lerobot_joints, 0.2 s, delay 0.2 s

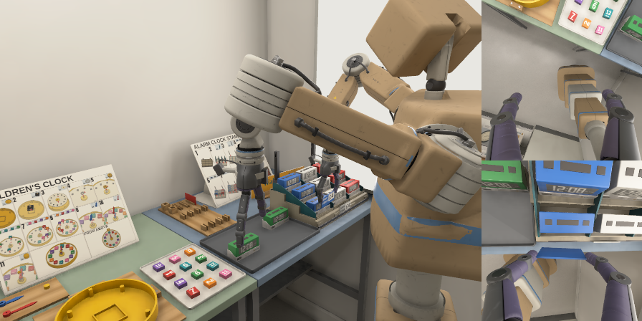R joints -49 134 21 132 -52 -7 -85, 280 -403 129, 4 -15 -99, -43 -89 12, 75, tips 0 -47 146, 0 45 147. L joints 118 23 -101 105 -83 25 -98, 367 180 273, 0 0 -100, 0 -100 0, 126, tips 0 75 146, 0 -74 147. Torso joints 604. Base. Camera 118 849 636, 36 -89 -29, -93 -37 -3
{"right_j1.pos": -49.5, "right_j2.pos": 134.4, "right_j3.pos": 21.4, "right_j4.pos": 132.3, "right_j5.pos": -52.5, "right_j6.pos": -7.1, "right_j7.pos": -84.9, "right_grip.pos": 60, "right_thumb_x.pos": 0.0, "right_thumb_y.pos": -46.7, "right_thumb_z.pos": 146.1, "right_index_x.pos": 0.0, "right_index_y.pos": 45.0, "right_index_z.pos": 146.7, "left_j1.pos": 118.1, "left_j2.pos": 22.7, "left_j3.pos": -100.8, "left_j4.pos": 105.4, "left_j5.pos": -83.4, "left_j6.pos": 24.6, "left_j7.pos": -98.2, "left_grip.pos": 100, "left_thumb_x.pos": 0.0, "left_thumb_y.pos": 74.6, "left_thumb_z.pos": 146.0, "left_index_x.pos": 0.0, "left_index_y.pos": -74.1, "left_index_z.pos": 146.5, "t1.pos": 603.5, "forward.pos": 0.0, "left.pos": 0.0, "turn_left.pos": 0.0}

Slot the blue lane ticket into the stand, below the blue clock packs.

{"right_j1.pos": -58.1, "right_j2.pos": 133.8, "right_j3.pos": 20.1, "right_j4.pos": 129.2, "right_j5.pos": -48.7, "right_j6.pos": -14.3, "right_j7.pos": -87.7, "right_grip.pos": 48, "right_thumb_x.pos": 0.0, "right_thumb_y.pos": -38.4, "right_thumb_z.pos": 145.3, "right_index_x.pos": 0.0, "right_index_y.pos": 32.9, "right_index_z.pos": 145.8, "left_j1.pos": 118.0, "left_j2.pos": 22.6, "left_j3.pos": -100.8, "left_j4.pos": 105.4, "left_j5.pos": -83.4, "left_j6.pos": 24.6, "left_j7.pos": -98.2, "left_grip.pos": 100, "left_thumb_x.pos": 0.0, "left_thumb_y.pos": 74.6, "left_thumb_z.pos": 146.0, "left_index_x.pos": 0.0, "left_index_y.pos": -74.1, "left_index_z.pos": 146.5, "t1.pos": 603.5, "forward.pos": 0.0, "left.pos": 0.0, "turn_left.pos": 0.0}
